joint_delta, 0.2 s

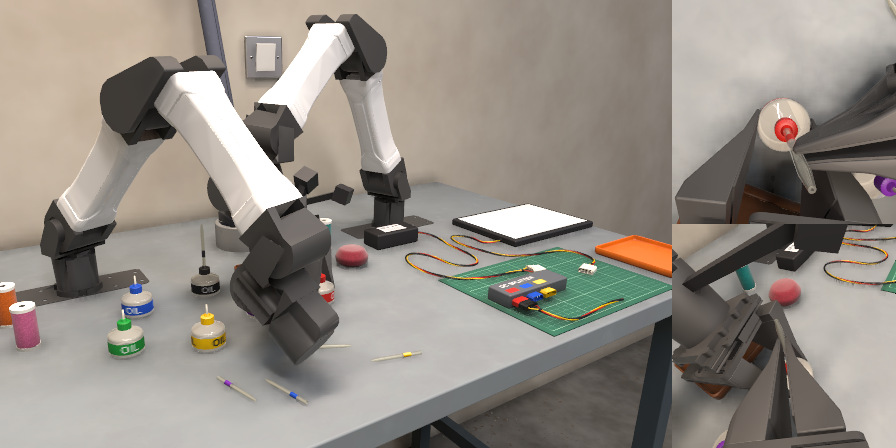R joints 23 45 91 81 25 50, 299 -18 84, -58 74 -34, 79 62 1, 4. L joints 70 24 107 46 115 -96, 291 -9 23, 42 10 -90, 24 -97 1, 41. Camera 957 -415 362, -80 52 -30, 54 84 1

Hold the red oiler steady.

R500500499501500497496 L500500500500501500497
